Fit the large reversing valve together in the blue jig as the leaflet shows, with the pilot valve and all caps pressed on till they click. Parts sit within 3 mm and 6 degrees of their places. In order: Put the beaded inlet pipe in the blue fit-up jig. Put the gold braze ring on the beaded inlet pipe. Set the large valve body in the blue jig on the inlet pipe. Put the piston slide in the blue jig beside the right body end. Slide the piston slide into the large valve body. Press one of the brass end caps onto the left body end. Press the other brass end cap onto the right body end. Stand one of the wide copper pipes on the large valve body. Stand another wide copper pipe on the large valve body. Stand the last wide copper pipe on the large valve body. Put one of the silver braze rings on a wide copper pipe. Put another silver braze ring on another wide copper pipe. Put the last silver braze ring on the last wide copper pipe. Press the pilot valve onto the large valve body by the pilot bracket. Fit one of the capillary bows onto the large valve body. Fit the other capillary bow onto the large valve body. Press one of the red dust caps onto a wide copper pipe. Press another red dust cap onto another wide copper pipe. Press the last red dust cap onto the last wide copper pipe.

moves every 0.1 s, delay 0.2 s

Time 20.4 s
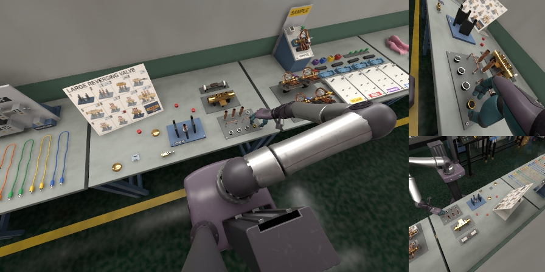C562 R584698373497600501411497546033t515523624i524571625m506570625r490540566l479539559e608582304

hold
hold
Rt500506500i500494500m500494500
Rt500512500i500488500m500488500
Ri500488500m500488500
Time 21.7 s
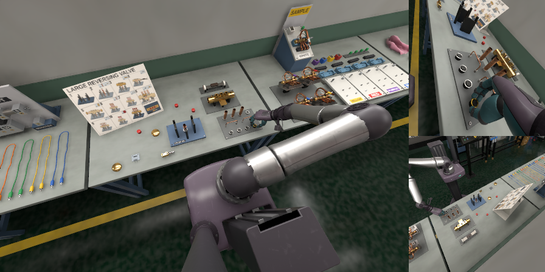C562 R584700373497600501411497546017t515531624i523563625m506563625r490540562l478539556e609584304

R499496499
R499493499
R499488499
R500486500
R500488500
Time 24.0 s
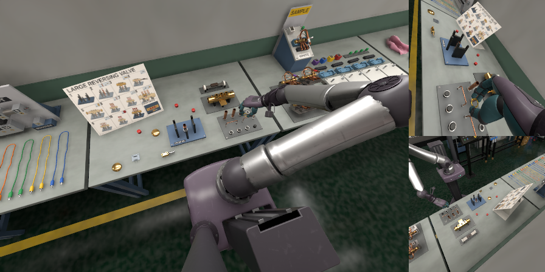C562 R558669371497600501411497546017t515531624i523563625m506563625r490541562l478540556e594556299

R432499493
R431499493
R432500493
R431500493
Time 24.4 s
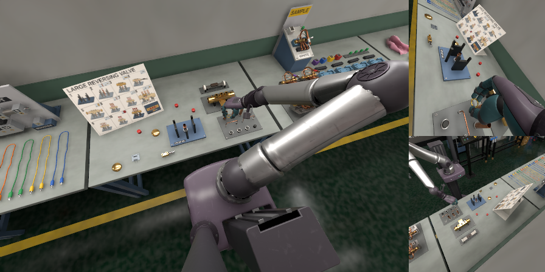C562 R534669369497600501411497546017t515531624i523563625m506563625r490541562l478540556e589553305

R432499493
R432499493
R432499493
R432501493
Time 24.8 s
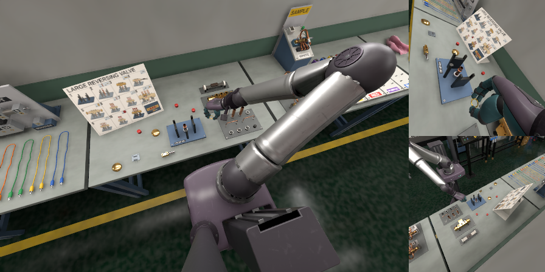C562 R511669366497600501411497546017t515531624i523563625m506563625r490541562l478540556e580552315

R434504493
R442514494
R454525494
R472530496e488532536
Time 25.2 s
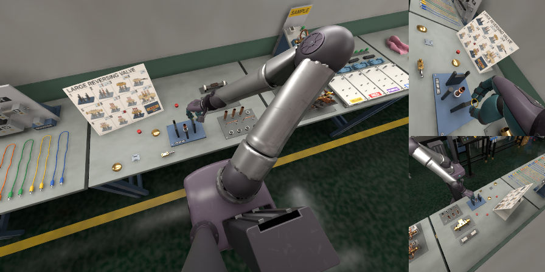C562 R488669364497600501411497546017t515531624i523563625m506563625r490541562l478540556e565551327

R488528498e501532528
R498517499e507523517
R501508499e504511508
Re502503502
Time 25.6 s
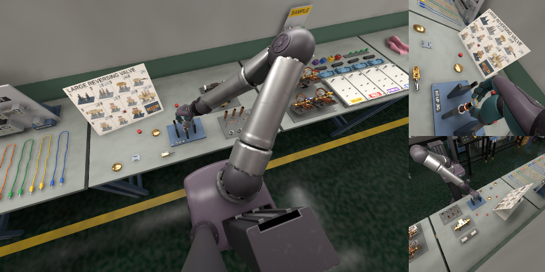C562 R475679363497600501411497546017t515531624i523563625m506563625r490541562l478540556e558561340

hold
hold
hold
hold
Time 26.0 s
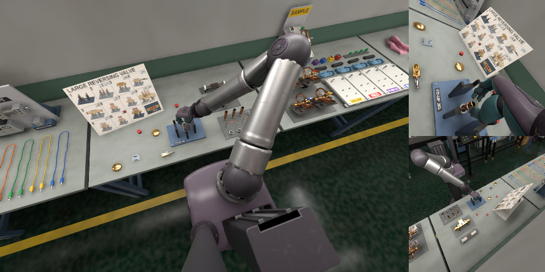C562 R475681363497600502411496546017t515531624i523563625m506563625r490541562l478540556e558562341

hold
R501500499
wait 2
R502502499
R502505499
R501507499
R501507500
R500507499
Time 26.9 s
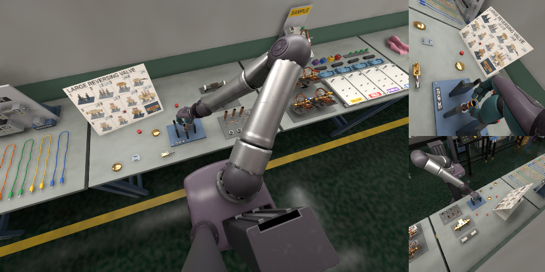C562 R476682363497600502411496546017t515531624i523563625m506563625r490541562l478540556e559563341

R501507499
R500508499
R501508499
hold
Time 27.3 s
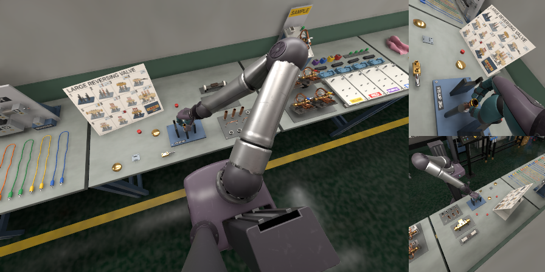C562 R476684363497600502411496546017t515531624i523563625m506563625r490541562l478540556e560566343

hold
hold
hold
Rt499502500i500499500m500499500
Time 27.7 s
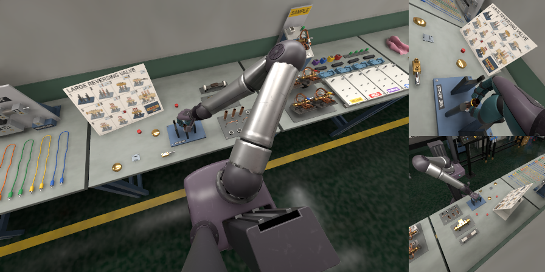C562 R476686363497600502411496546017t515531624i523563625m506563625r490541562l478540556e560568344

Rt499500500i500499500m500499500
Rt500498500i500502500m500502500
Rt501496500i500505500m500504500
Rt501494500i500507500m500508500r500500501l500500501
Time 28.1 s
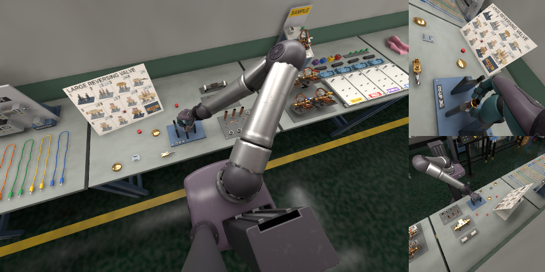C562 R476686363497600502411496546018t515530624i524563626m506563626r490541562l478540556e560568344

Rt500495500m500506500r500500502l500500502
hold
Rr500500502
Rr500500502l501500502
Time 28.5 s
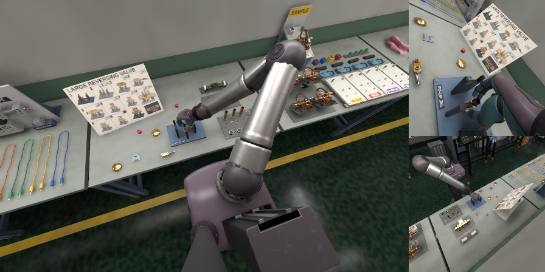C562 R476686363497600502411496546031t515524624i524570626m506570626r490541563l478539557e560568344

Rm500499500
hold
Rr500499501
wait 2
R500491500t500499500i500501500m500501500
R501481501500500501500
R506470507500501501500
R514465514500503500500
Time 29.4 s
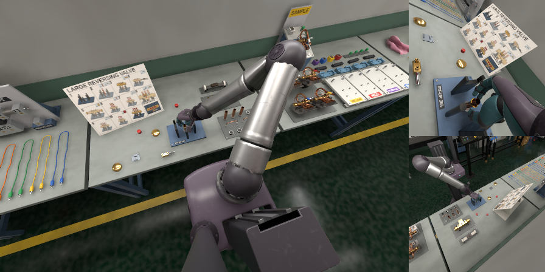C562 R476686363497600502411496546031t515524624i524570626m506570626r490540566l479539559e560568344

R525469527500507500500
R535476538500509499500
R543485545499511500500
R546491549499512499500
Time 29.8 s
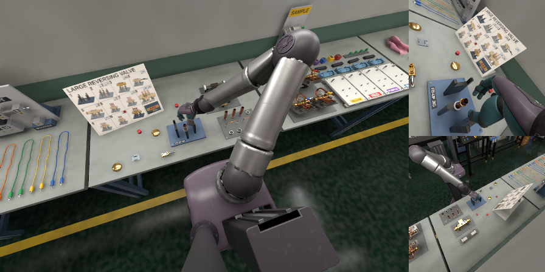C562 R480675367496600502413496549033t515523624i524571626m506570626r490540566l479539559e560557336

R546496549499512499500
R546498549500512499500
R546499548500512499500
R546500548500512499500
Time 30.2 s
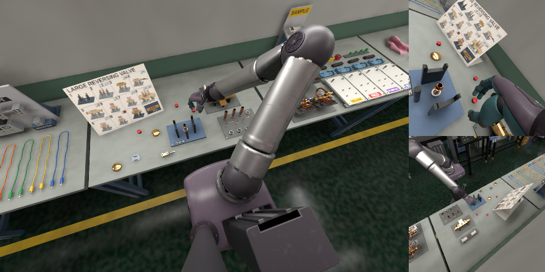C562 R494672384497600501420497560033t515523624i524571626m506570626r490540566l479539559e562553331

R546500548499512499500
R546500549500512499500
R546501549500513499500
R545503548500512499500
